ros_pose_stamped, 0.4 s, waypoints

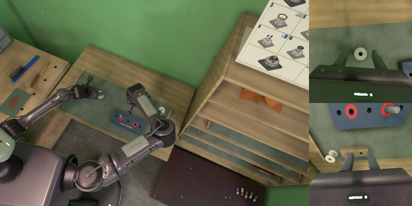R 533 -317 128, 20 -7 -98, 25 97 -2, 36. L 608 -38 96, 53 -26 -81, -44 -90 0, 62. Base. Camera 42 -389 1282, 42 -2 -91, 13 -99 8
right_pose: {position: {x: 0.5330, y: -0.3173, z: 0.1283}, orientation: {x: 0.123, y: 0.987, z: -0.021, w: 0.102}}
right_gripper: {position: 0.0358}
left_pose: {position: {x: 0.6079, y: -0.0380, z: 0.0964}, orientation: {x: 0.927, y: -0.216, z: 0.300, w: 0.068}}
left_gripper: {position: 0.0617}
base: {forward: 0.0000, left: 0.0000, turn_left: 0.000}

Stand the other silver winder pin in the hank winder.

right_pose: {position: {x: 0.5721, y: -0.3909, z: 0.1156}, orientation: {x: 0.153, y: 0.947, z: -0.046, w: 0.279}}
left_pose: {position: {x: 0.6081, y: -0.0379, z: 0.0964}, orientation: {x: 0.927, y: -0.216, z: 0.299, w: 0.068}}
base: {forward: 0.0002, left: 0.0000, turn_left: 0.000}
